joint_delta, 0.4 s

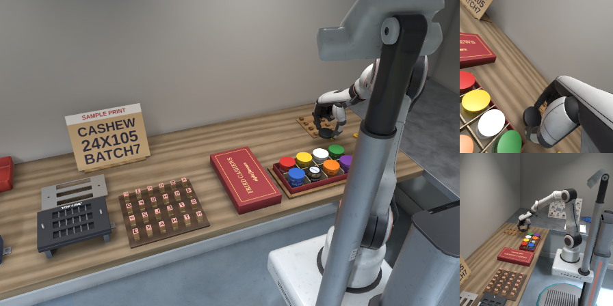R joints 37 11 112 34 49 -100, 562 -230 102, 2 -2 -100, 95 31 1, 31, tips 22 30 176, 21 103 178, 9 62 97, -14 58 87, -31 57 79. Torso joints 443. Camera -435 537 914, 74 -29 -61, -35 -93 1

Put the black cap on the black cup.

R501387623474581395485t500504499i500497500m500500500r500500500l500500500
